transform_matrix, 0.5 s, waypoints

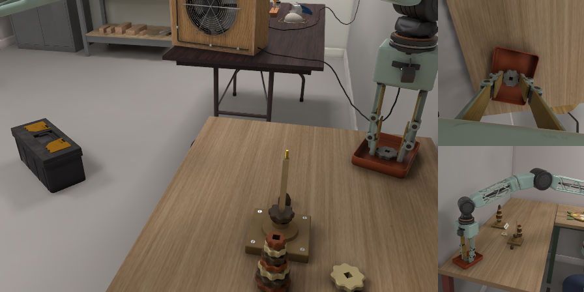R 888 668 850, 0 0 -100, -96 29 0, 49. Base. Camera 690 -229 1323, -20 85 -49, 97 23 0
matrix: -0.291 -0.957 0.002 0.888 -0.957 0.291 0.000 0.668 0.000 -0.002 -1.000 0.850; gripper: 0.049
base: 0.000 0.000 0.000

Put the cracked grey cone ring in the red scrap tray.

matrix: -0.291 -0.957 0.003 0.888 -0.957 0.291 0.002 0.668 -0.002 -0.002 -1.000 0.849; gripper: 0.064
